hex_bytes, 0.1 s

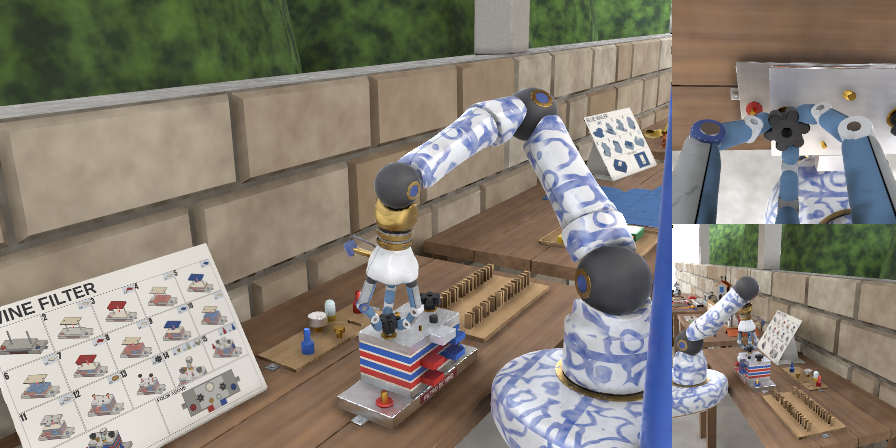R 68 478 1028, -7 99 10, 93 3 36, 27, tips 0 -20 145, 24 7 146, -11 14 142. Base. Camera 630, -1 28 96, 100 5 0

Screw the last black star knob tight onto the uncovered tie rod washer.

800800800800800800E948006FD8AD95589E9326FE8B78FF800800800
